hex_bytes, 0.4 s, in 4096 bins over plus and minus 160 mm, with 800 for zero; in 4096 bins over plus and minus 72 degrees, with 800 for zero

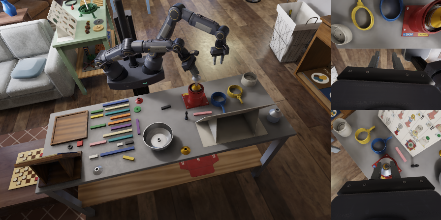R 127 892 982, 49 85 -21, -40 0 -92, 25. L 286 918 1114, 0 100 0, -99 0 -11, 36. Base. Camera 1151, -6 78 62, 100 8 0

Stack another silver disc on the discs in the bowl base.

7277FD9497E08127DCFFF800800800800800800ABF800800800
